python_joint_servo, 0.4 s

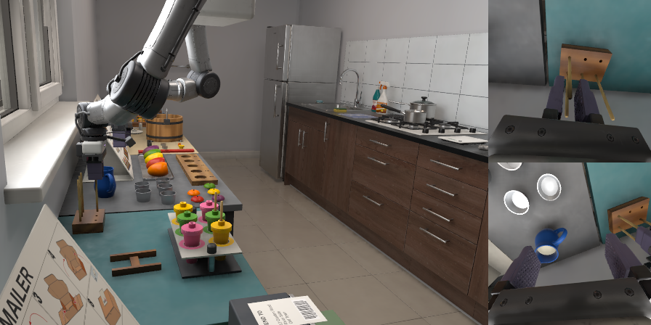R joints -20 18 -19 117 17 -87 35, 244 -183 984, 1 15 -99, 18 97 15, 94. L joints 26 10 -79 81 28 -79 66, 322 -23 925, 0 0 -100, 10 100 0, 19. Torso joints 667. Base. Camera 265 1199 1262, -30 -92 -24, -95 30 4
right.servo_j([-0.353, 0.314, -0.332, 2.041, 0.294, -1.523, 0.608])
right.gripper.move(0.094)
left.servo_j([0.456, 0.173, -1.379, 1.415, 0.492, -1.370, 1.152])
left.gripper.move(0.019)
torso.move(0.667)
base.move(0.000, 0.000, 0.000)

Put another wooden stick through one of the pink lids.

left.servo_j([0.447, 0.162, -1.382, 1.368, 0.483, -1.332, 1.140])
left.gripper.move(0.013)
